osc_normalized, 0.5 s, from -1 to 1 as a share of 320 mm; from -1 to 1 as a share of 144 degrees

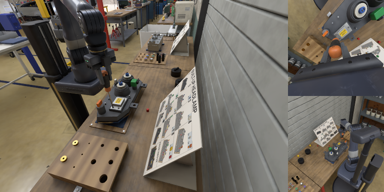R 364 -253 1113, 0 0 -100, 46 89 0, 32. Base. Camera 649 -701 1417, -20 76 -63, 97 23 -3

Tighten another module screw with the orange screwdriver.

[0.000, -0.007, 0.014, 0.000, 0.000, 0.297, 1.00, 0.000, 0.000, 0.000]
